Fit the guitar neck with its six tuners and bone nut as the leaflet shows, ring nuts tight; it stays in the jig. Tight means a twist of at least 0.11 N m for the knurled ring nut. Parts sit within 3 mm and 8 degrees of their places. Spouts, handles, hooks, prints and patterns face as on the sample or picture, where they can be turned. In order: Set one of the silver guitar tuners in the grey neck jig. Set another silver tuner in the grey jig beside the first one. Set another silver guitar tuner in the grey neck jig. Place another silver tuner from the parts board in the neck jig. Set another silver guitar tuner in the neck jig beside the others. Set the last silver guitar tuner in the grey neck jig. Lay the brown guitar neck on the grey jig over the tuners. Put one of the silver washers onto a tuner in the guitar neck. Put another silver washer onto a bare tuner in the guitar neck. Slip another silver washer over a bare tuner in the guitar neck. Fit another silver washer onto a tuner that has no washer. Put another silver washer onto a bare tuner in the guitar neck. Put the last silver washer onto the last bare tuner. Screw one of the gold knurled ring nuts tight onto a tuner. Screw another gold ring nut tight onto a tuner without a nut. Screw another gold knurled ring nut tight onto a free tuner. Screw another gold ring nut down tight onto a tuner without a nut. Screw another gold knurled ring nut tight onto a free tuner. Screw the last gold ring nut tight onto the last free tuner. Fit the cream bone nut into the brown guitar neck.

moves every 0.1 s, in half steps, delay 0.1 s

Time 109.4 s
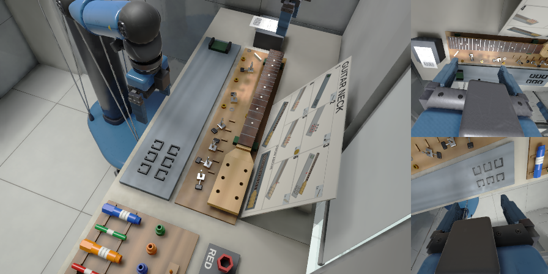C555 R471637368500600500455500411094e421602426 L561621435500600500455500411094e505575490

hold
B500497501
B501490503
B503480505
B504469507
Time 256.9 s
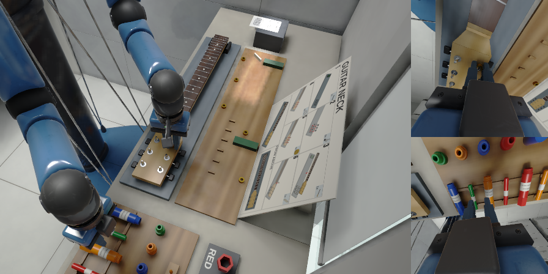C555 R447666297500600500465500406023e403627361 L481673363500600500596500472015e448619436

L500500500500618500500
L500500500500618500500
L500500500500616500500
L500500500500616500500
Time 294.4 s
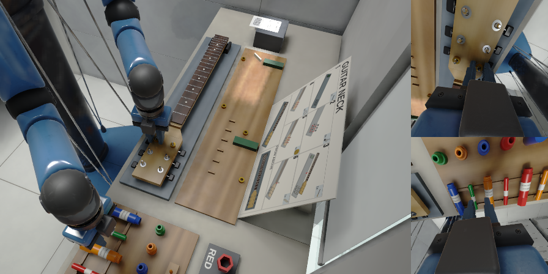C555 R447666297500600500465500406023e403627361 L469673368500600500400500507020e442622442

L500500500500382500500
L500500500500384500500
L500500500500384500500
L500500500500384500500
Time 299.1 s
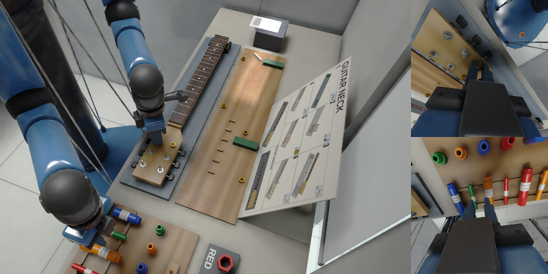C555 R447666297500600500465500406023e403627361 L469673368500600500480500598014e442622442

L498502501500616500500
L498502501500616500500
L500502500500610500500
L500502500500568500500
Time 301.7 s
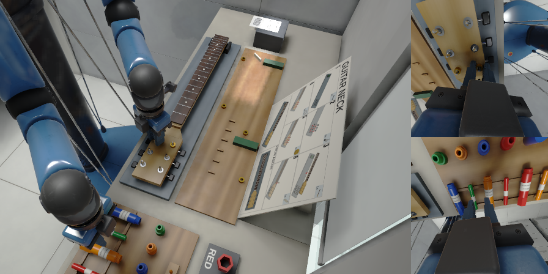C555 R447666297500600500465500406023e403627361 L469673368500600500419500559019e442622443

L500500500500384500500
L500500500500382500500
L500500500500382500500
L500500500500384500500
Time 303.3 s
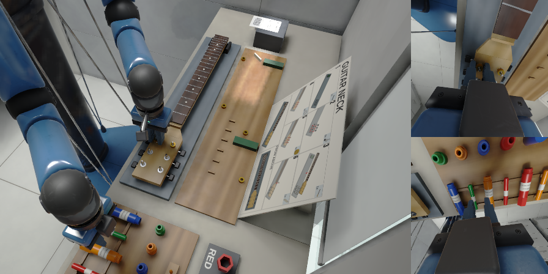C555 R447666297500600500465500406023e403627361 L469673368500600500598500481019e442622442

L500500500500478500500
hold
hold
L500500500500500500481
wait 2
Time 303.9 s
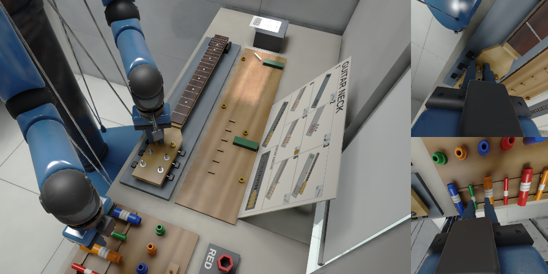C555 R447666297500600500465500406023e403627361 L469673368500600500599500512019e442622442

hold
hold
hold
L500498500500508500500
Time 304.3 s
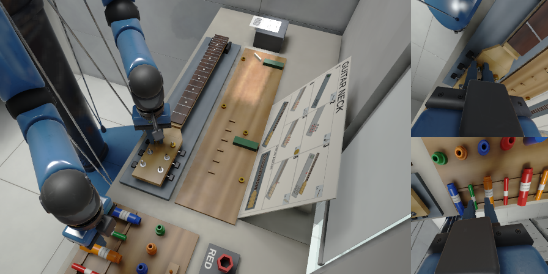C555 R447666297500600500465500406023e403627361 L469673368500600500599500512015e442622442

L500500500500550500500
L500500500500594500500
L500500500498612501500
L500500500498616501500
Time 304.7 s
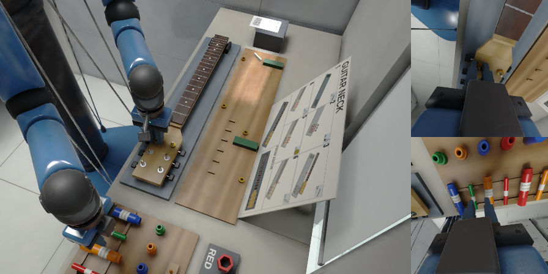C555 R447666297500600500465500406023e403627361 L469673368500600500593500464015e442622442

L500500500500618500500
L500500500500618500500
L500500500500618500500
L500500500500616500500
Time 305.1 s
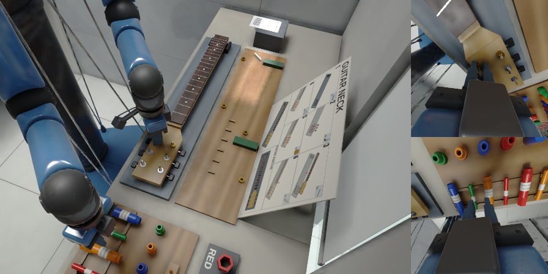C555 R447666297500600500465500406023e403627361 L469673368500600500530500405015e442622442

L500500500500616500500
L500500500500618500500
L500500500500618500500
L500500500500616500500
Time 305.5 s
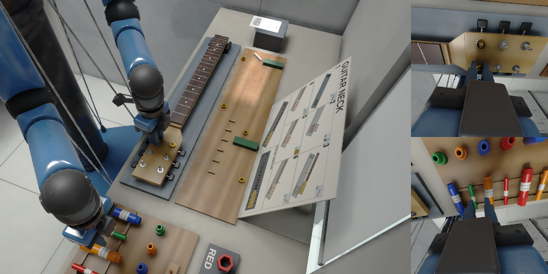C555 R447666297500600500465500406023e403627361 L469673368500600500444500417015e442622442

L500500500500616500500
L500500500500618500500
L500500500500618500500
L500500500500616500500
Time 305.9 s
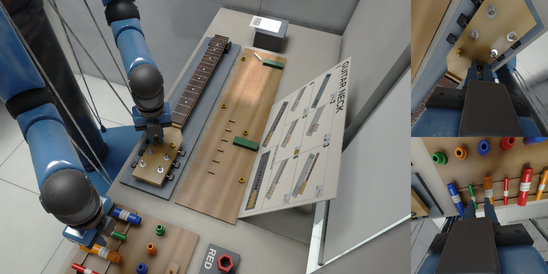C555 R447666297500600500465500406023e403627361 L469673368500600500400500492015e442622443

L500500500500616500500
L500500500500618500500
L500500500500618500500
L500500500500616500500
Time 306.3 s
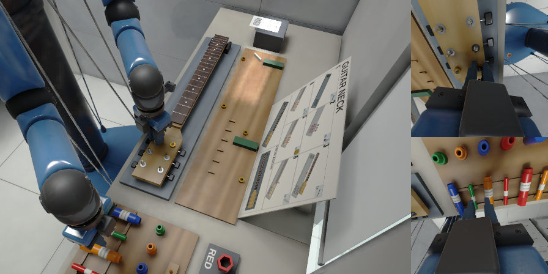C555 R447666297500600500465500406023e403627361 L469673368500600500431500573015e442622443

L500500500500616500500
L500500500500618500500
L500500500500618500500
L500500500500616500500
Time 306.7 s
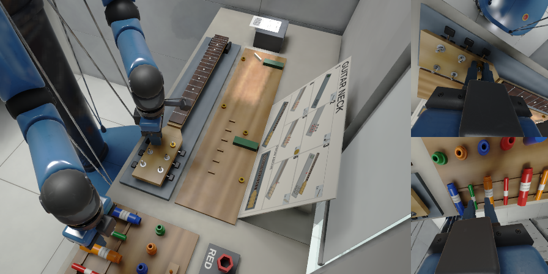C555 R447666297500600500465500406023e403627361 L469673368500600500525500597015e442622442

L500500500499616498500
L500500500499608498500
L500500500500568500500
L500500500500524500500
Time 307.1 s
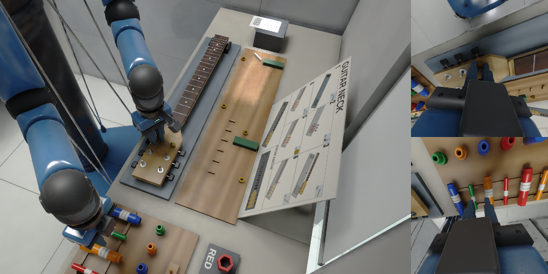C555 R447666297500600500465500406023e403627361 L469673368500600500582500558015e442622443

hold
hold
L500500500500500500510
L500500500500500500505
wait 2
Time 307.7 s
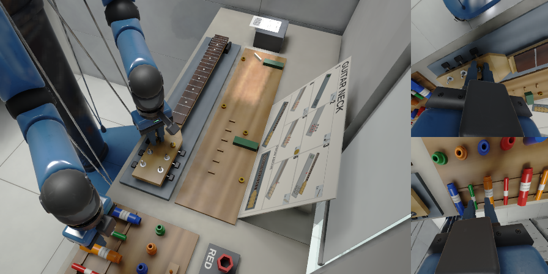C555 R447666297500600500465500406023e403627361 L469673368500600500584500554016e442622442

L500500500500492500500
L498498501500450500500
L500498500500406500500
L500500500500388500500
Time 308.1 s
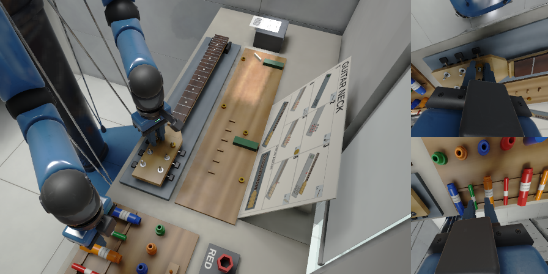C555 R447666297500600500465500406023e403627361 L469673368500600500567500574020e442622442

L500500500500384500500
L500498500500382500500
L501498502500382500500
L500500500500384500500
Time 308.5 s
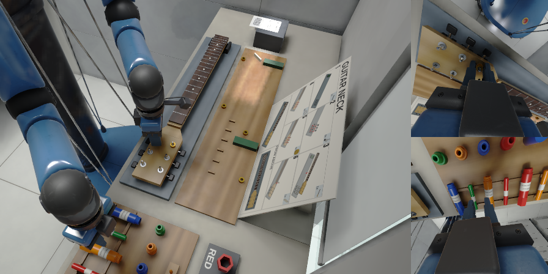C555 R447666297500600500465500406023e403627361 L469673368500600500484500599020e442622442

L498500501500384500500
L498500501500384500500
L500500500500384500500
L500500500500382500500
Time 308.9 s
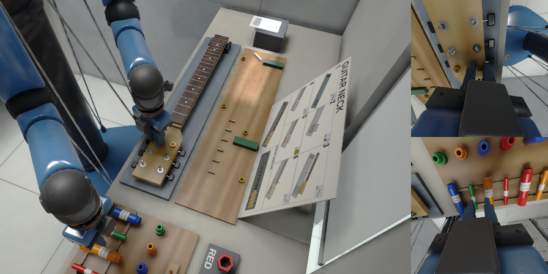C555 R447666297500600500465500406023e403627361 L469673368500600500414500550020e442622443

L500498500500382500500
L500498500500384500500
L500500500500384500500
L500500500500384500500
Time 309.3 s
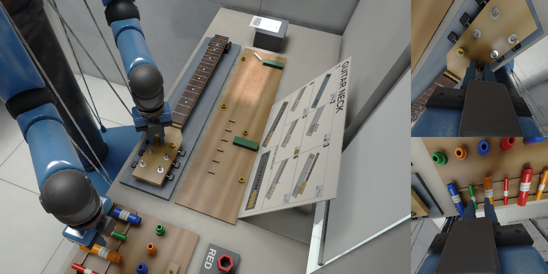C555 R447666297500600500465500406023e403627361 L469673368500600500407500464020e442622443

L500500500500392500500
L500500500500432500500
hold
L500498500500496500500
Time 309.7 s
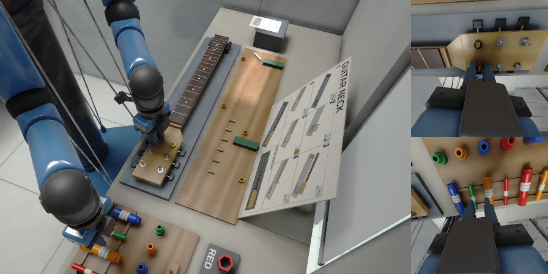C555 R447666297500600500465500406023e403627361 L469673368500600500446500416020e442622442

hold
hold
L500500500500502500480
hold
hold
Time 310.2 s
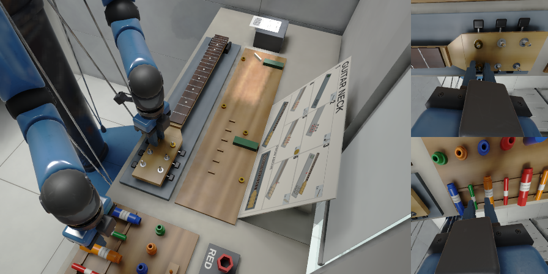C555 R447666297500600500465500406023e403627361 L469673368500600500447500415020e442622442

hold
L498500501500506500500
L498500501500542500500
L498500501500582500500
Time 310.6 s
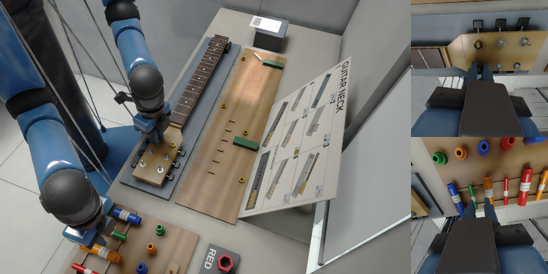C555 R447666297500600500465500406023e403627361 L469673368500600500441500419014e442622442

L498500501501598502500
L500500500501600502500
L500500500500600500500
L500500500500600500500
